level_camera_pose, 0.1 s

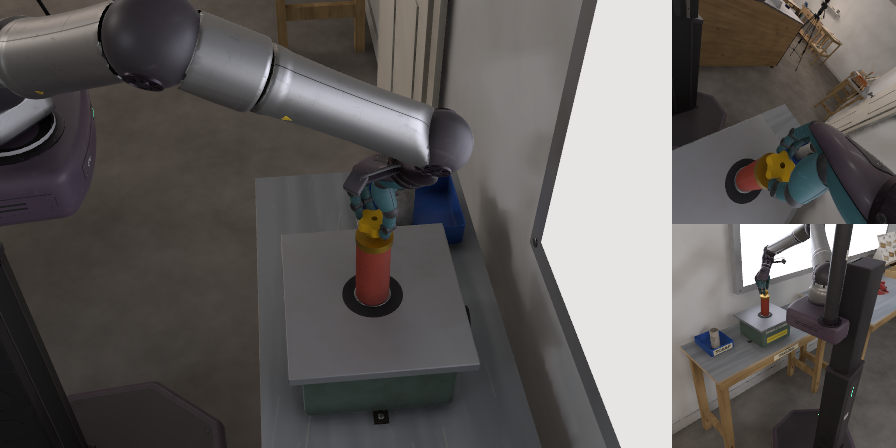R 45 787 831, 0 100 -1, -51 1 86, 37, tips 16 19 124, 24 71 125, 6 71 125, -10 43 56, -22 42 51. Camera 1098, -1 69 72, 100 1 0
R511697458500600499449501586037t500500500i500500500m500500500r500500500l500500500

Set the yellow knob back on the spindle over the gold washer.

R511697458500600500507500600022t501522495i498489497m500490497
